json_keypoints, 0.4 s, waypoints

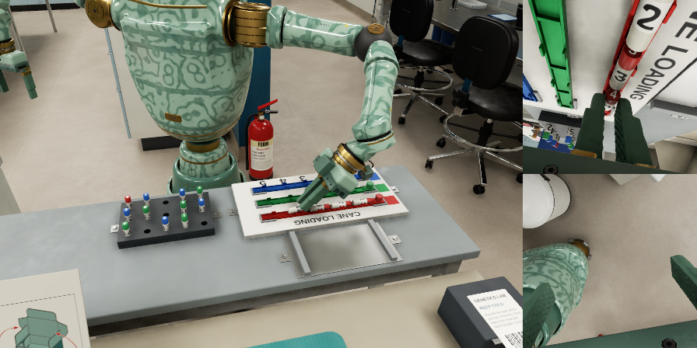R 319 -430 966, 0 0 -100, 0 -100 0, 110. L 401 507 892, 38 -54 -75, 82 57 0, 11. Base. Camera 1077 692 1457, -75 -32 -57, -39 92 0
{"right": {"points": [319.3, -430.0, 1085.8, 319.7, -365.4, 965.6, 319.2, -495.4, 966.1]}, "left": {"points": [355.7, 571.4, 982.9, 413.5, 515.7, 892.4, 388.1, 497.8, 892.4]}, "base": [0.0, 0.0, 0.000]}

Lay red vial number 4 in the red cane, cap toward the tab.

{"right": {"points": [319.1, -430.2, 1085.8, 319.6, -365.6, 965.6, 319.1, -495.6, 966.1]}, "left": {"points": [358.0, 568.4, 977.2, 411.4, 509.6, 886.7, 395.0, 498.1, 886.7]}, "base": [-0.1, -0.1, -0.001]}
